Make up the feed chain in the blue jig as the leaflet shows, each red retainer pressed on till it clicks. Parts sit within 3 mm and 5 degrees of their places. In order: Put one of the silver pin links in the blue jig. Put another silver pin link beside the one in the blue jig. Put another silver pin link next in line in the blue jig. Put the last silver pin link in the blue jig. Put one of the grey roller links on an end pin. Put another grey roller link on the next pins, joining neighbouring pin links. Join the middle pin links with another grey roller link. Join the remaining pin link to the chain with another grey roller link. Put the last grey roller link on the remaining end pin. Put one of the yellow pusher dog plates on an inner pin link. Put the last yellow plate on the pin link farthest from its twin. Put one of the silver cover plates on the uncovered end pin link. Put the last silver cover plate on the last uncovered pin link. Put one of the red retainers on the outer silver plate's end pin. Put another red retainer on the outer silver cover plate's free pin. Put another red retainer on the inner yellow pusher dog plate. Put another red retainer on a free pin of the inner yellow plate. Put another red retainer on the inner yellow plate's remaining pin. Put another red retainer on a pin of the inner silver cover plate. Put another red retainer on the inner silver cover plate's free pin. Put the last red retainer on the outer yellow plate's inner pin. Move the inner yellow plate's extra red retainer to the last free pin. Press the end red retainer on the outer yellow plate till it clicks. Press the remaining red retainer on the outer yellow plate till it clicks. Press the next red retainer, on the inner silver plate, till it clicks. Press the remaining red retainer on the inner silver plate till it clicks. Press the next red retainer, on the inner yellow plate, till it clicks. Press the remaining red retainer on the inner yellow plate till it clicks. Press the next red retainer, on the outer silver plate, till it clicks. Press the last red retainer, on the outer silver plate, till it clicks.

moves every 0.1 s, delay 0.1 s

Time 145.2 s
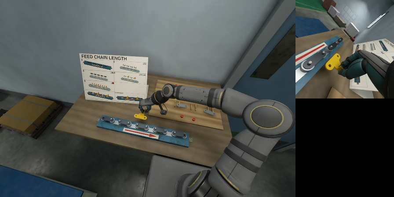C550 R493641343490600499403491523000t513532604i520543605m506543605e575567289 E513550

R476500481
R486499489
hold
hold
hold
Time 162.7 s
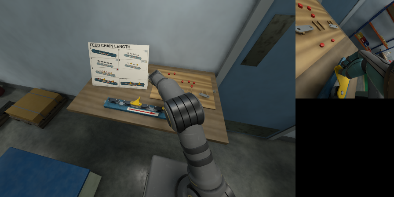C550 R534643362499600497597500476000t513532604i520544605m506544604e521565296 E513550

R501501500i498494498m499493496
hold
hold
R501500500t501511496i499495498m499494497
Rt500504499i500498499m499498499
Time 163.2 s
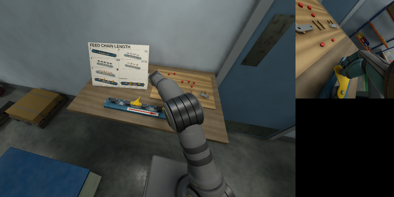C550 R534644362499600497597500476000t513532604i520544605m506544604e521565296 E513550

R501501500t500499500i500501500m500501500
Rt500499500i500501500m500501500
Rt500498500i500502500m500502500
Rt500498500i500503500m500502500
Rt500495500i500506500m500506500
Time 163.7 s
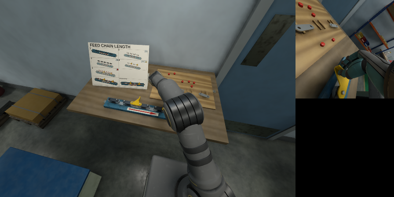C550 R534644362499600497597500476004t513530605i520547605m506547605e521565296 E513550

Ri500506500m500506500
hold
hold
R501492500
R501485500
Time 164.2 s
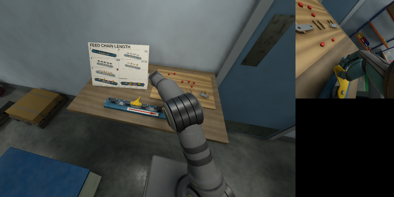C550 R534644362499600497597500476014t513526605i520553605m506553605e521565296 E513550

R501479500m499500500
R501478499
R501484499
hold
hold
